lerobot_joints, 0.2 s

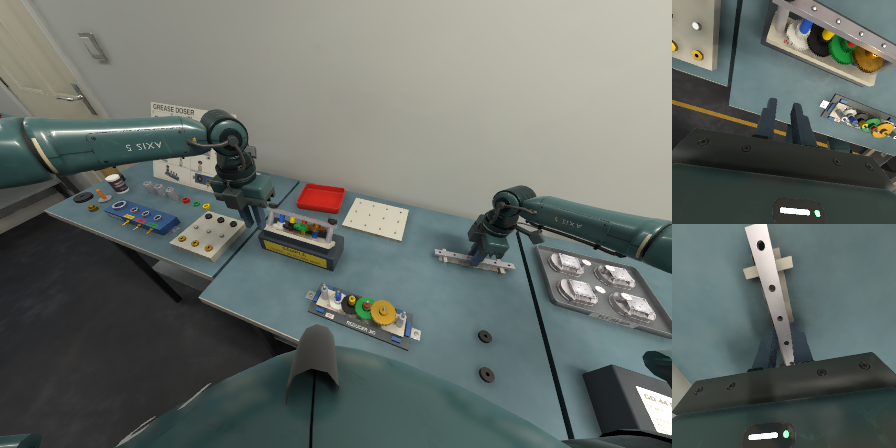R joints 69 63 -89 80 -97 71 -53, 473 -429 23, 0 0 -100, -95 32 0, 20. L joints 102 34 -106 92 -81 81 -142, 497 154 182, 0 0 -100, -30 -95 0, 21. Torso joints 432. Base. Camera 111 -6 543, 71 -5 -70, -7 -100 0
{"right_j1.pos": 68.9, "right_j2.pos": 63.1, "right_j3.pos": -88.8, "right_j4.pos": 80.1, "right_j5.pos": -96.8, "right_j6.pos": 71.1, "right_j7.pos": -53.4, "right_grip.pos": 18, "left_j1.pos": 101.6, "left_j2.pos": 34.1, "left_j3.pos": -105.7, "left_j4.pos": 91.8, "left_j5.pos": -80.6, "left_j6.pos": 80.8, "left_j7.pos": -142.0, "left_grip.pos": 19, "t1.pos": 431.8, "forward.pos": 0.0, "left.pos": 0.0, "turn_left.pos": 0.0}

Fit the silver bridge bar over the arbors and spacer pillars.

{"right_j1.pos": 68.9, "right_j2.pos": 63.1, "right_j3.pos": -88.7, "right_j4.pos": 80.1, "right_j5.pos": -96.8, "right_j6.pos": 71.1, "right_j7.pos": -53.4, "right_grip.pos": 0, "left_j1.pos": 101.6, "left_j2.pos": 34.1, "left_j3.pos": -105.7, "left_j4.pos": 91.8, "left_j5.pos": -80.6, "left_j6.pos": 80.8, "left_j7.pos": -142.0, "left_grip.pos": 19, "t1.pos": 431.8, "forward.pos": 0.0, "left.pos": 0.2, "turn_left.pos": 0.0}
